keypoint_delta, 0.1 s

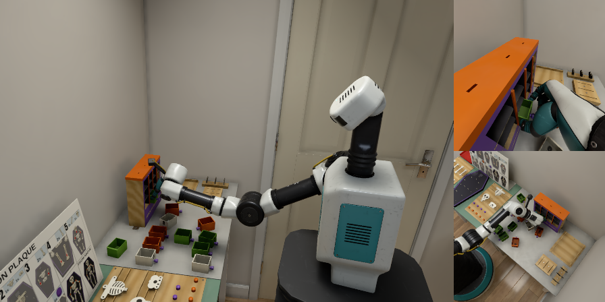R -265 717 1205, -55 84 6, 12 0 99, 25, tips 15 20 124, 15 73 125, 6 45 62, -10 42 56, -22 42 51. Base. Camera 831, 2 39 92, 100 -5 0

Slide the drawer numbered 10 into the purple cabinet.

R500500500502500514498500487t500501500i500499500m500499501r500500500l500500500 B500500500
